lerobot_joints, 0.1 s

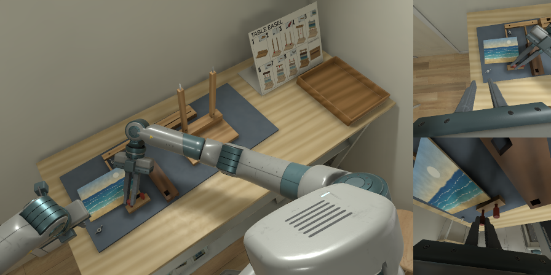R joints 50 2 -43 60 -102 97 -85, 593 99 68, -43 56 -71, -80 -60 0, 14. L joints 113 53 -121 129 -105 67 -103, 542 271 226, 28 0 -96, -3 -100 0, 35. Torso joints 774. Base. Camera 97 144 1061, 44 -36 -82, -63 -77 -1
{"right_j1.pos": 49.9, "right_j2.pos": 1.5, "right_j3.pos": -42.7, "right_j4.pos": 59.7, "right_j5.pos": -102.2, "right_j6.pos": 97.2, "right_j7.pos": -85.2, "right_grip.pos": 11, "left_j1.pos": 112.6, "left_j2.pos": 53.0, "left_j3.pos": -121.3, "left_j4.pos": 129.4, "left_j5.pos": -104.6, "left_j6.pos": 67.3, "left_j7.pos": -103.2, "left_grip.pos": 27, "t1.pos": 773.6, "forward.pos": 0.0, "left.pos": 0.0, "turn_left.pos": 0.0}

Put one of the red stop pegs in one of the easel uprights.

{"right_j1.pos": 51.0, "right_j2.pos": 2.9, "right_j3.pos": -42.4, "right_j4.pos": 65.5, "right_j5.pos": -101.6, "right_j6.pos": 99.1, "right_j7.pos": -82.0, "right_grip.pos": 0, "left_j1.pos": 112.6, "left_j2.pos": 53.0, "left_j3.pos": -121.3, "left_j4.pos": 129.4, "left_j5.pos": -104.7, "left_j6.pos": 67.3, "left_j7.pos": -103.2, "left_grip.pos": 27, "t1.pos": 774.1, "forward.pos": 0.0, "left.pos": 0.0, "turn_left.pos": 0.0}
